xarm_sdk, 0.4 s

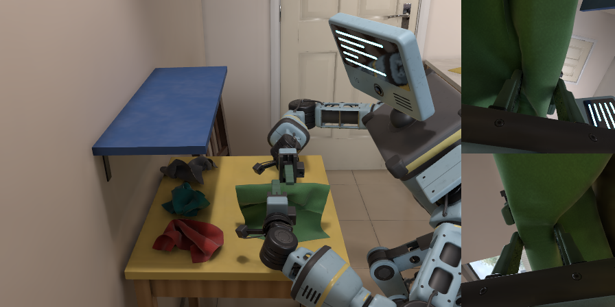R 498 145 116, 0 100 -9, 0 -9 -100, 44. L 534 156 115, 0 -100 8, -1 8 100, 44. Base. Camera 561 1156 715, 8 -90 -44, -100 -6 -5
right.set_servo_cartesian([498.1, 145.1, 115.8, -94.9, 0.1, 0.1])
right.set_gripper_position(340)
left.set_servo_cartesian([534.4, 155.6, 114.7, 85.2, -0.7, 0.2])
left.set_gripper_position(339)
base.move(0.0, 0.0, 0.0)

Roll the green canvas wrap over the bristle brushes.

right.set_servo_cartesian([498.1, 145.0, 118.2, -94.5, 0.1, 0.1])
right.set_gripper_position(317)
left.set_servo_cartesian([534.3, 155.3, 113.0, 85.4, -0.8, 0.1])
left.set_gripper_position(326)
